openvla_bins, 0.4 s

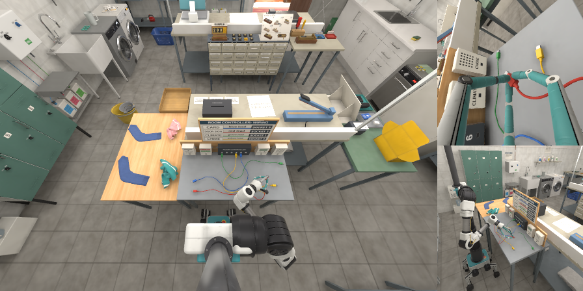R 357 245 1092, 67 -17 72, -43 70 56, 7, tips 0 -6 196, 11 4 198, -11 4 198. Base. Head 0 60. Camera 2019, 0 -50 -87

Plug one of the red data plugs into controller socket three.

71 100 144 128 100 79 35 128 127 129 128 128 128 128 128 128 128 128 128 128 128
